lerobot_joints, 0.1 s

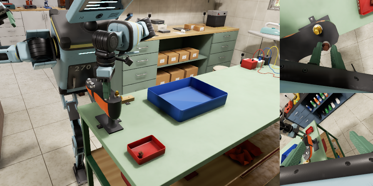R joints 150 114 -28 137 -53 100 59, 202 -403 1181, 86 8 -51, -16 -90 -40, 110. L joints 146 -9 -103 58 -62 88 118, 542 -92 976, 1 -1 -100, 81 -58 1, 23. Torso joints 322. Base. Camera 1220 -382 1354, -75 49 -45, 53 85 4
{"right_j1.pos": 150.3, "right_j2.pos": 113.7, "right_j3.pos": -27.8, "right_j4.pos": 136.9, "right_j5.pos": -53.3, "right_j6.pos": 99.6, "right_j7.pos": 59.5, "right_grip.pos": 100, "left_j1.pos": 145.9, "left_j2.pos": -8.9, "left_j3.pos": -103.4, "left_j4.pos": 57.5, "left_j5.pos": -61.9, "left_j6.pos": 88.4, "left_j7.pos": 117.8, "left_grip.pos": 21, "t1.pos": 322.0, "forward.pos": 0.0, "left.pos": 0.0, "turn_left.pos": 0.0}

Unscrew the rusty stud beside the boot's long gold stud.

{"right_j1.pos": 150.3, "right_j2.pos": 113.7, "right_j3.pos": -27.8, "right_j4.pos": 136.9, "right_j5.pos": -53.3, "right_j6.pos": 99.6, "right_j7.pos": 59.5, "right_grip.pos": 100, "left_j1.pos": 144.3, "left_j2.pos": -8.7, "left_j3.pos": -100.4, "left_j4.pos": 57.5, "left_j5.pos": -65.4, "left_j6.pos": 90.2, "left_j7.pos": 90.8, "left_grip.pos": 21, "t1.pos": 322.0, "forward.pos": -0.1, "left.pos": -0.1, "turn_left.pos": 0.0}
